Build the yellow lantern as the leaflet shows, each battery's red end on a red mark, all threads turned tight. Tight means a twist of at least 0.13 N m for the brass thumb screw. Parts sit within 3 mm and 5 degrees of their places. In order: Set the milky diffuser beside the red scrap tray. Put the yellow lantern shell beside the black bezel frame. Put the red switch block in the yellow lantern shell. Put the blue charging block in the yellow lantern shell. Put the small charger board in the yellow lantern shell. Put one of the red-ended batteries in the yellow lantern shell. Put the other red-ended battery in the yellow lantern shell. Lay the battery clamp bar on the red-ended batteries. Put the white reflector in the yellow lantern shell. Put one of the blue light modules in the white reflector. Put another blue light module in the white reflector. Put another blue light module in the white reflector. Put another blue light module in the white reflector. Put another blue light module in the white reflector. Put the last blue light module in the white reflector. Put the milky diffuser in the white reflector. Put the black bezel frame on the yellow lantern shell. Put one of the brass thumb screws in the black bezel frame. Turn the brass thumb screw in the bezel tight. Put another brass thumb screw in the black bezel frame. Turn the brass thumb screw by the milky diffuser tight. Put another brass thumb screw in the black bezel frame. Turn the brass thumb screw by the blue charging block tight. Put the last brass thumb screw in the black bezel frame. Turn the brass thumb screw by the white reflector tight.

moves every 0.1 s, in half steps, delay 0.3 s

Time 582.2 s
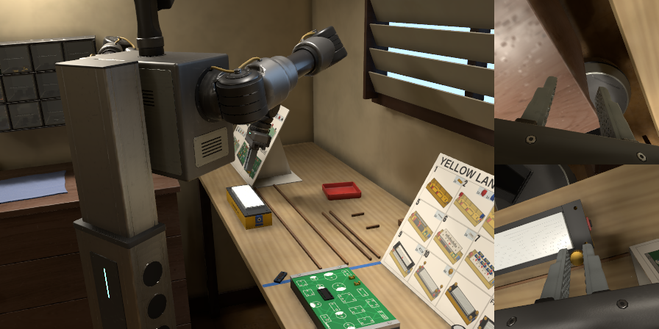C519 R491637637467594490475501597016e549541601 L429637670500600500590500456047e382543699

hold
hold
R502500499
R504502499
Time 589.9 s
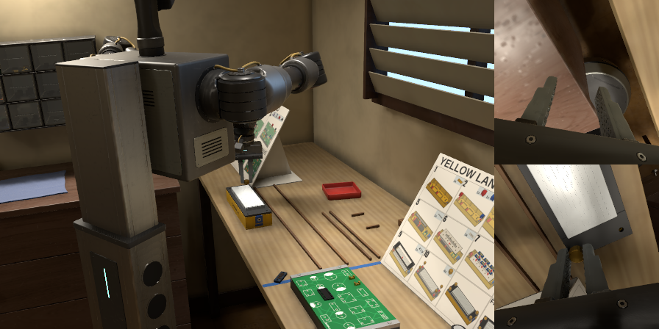C519 R491647637500600500400500501016e539555608 L429637670500600500590500456047e382543698

R500500500500500500510
R500500500500500500508
hold
hold
hold
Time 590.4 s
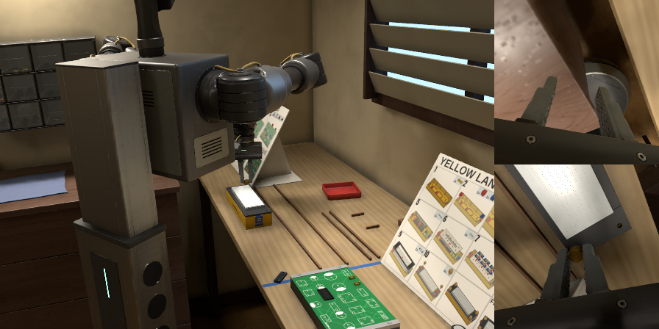C519 R491647637500600500400500506016e539555608 L429637670500600500590500456047e382542698

hold
R500500500500474500500
R500500500500428500500
R500498500500388500500
R500498500500370500500e491472504
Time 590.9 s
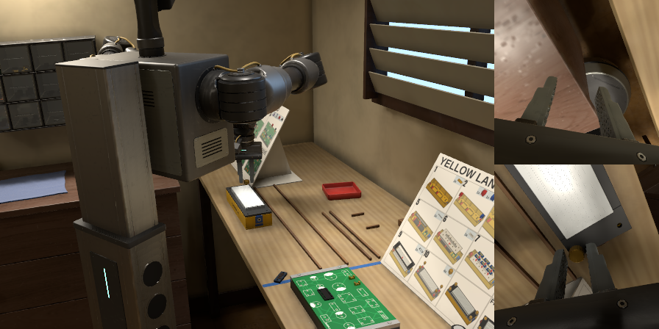C519 R491647637500600500400500505024e539555608 L429637670500600500590500456047e382542698

R502500499500366500500
R500500500500366500500e491468504
R500500500500366500500
R500498500500368500500e488462503
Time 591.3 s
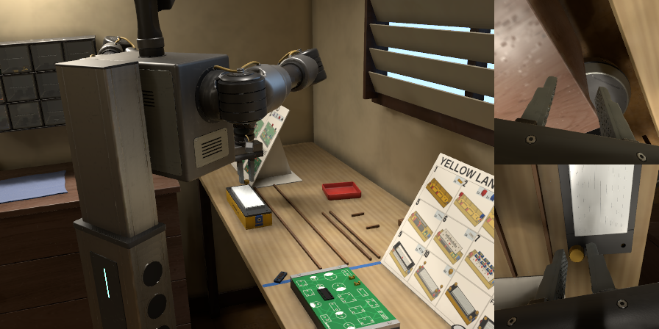C519 R491647637500600500414500449024e538552609 L429637670500600500590500456047e382542698

R499500498500366500500
R500498500500366500500
R500500500500366500500e483468504
R500498500500368500500
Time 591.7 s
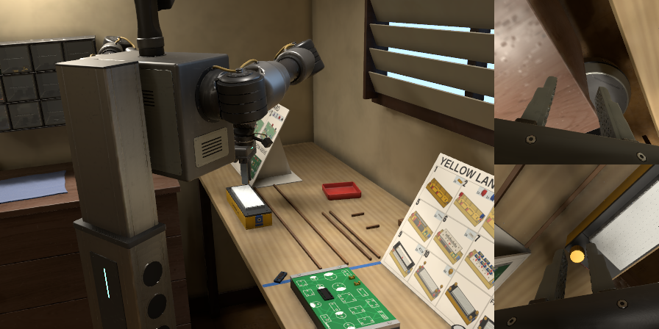C519 R491647637500600500482500402024e536546610 L429637670500600500590500456047e382542699

R500500500500368500500
R500500500500366500500e496490501
R500500500501366502500e502500499
R502500499501366502500e508504497
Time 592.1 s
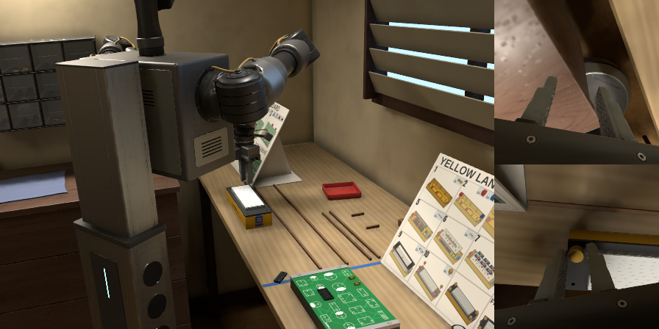C519 R491647637500600500571500430024e532539611 L429637670500600500590500456047e383542699

R502500499500368500500
R502498499502366499500e502498499
R497498499500368500500
R497500499500366500500e504506499
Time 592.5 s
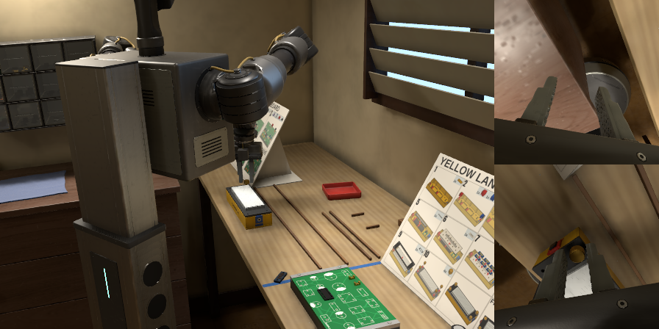C519 R491647637500600500600500497024e532539611 L429637670500600500590500456047e383542699

R500500500500366500500
R500500500500366500500e504506499
R502500499500366500500
R500500500500368500500e506506498
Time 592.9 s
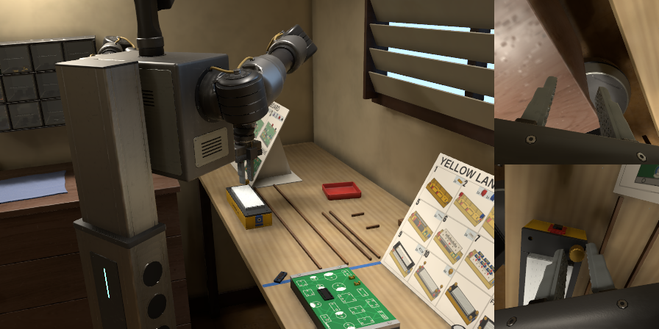C519 R491647637500600500567500574024e531538611 L429637670500600500590500456047e382542699

R502500499500366500500
R500500500500366500500
R500498500500392500476
R500498500500438500500
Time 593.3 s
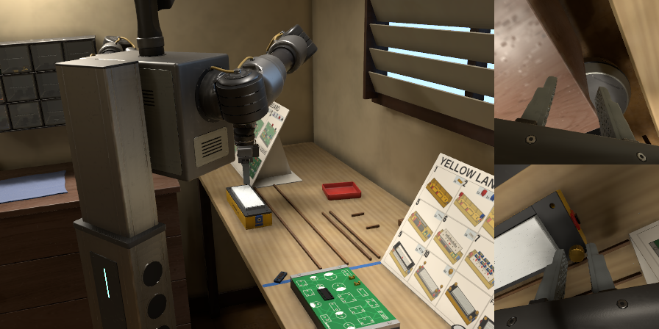C519 R491647637500600500477500597024e531538611 L429637670500600500590500456047e382542699

hold
R502500499500496500500
hold
hold
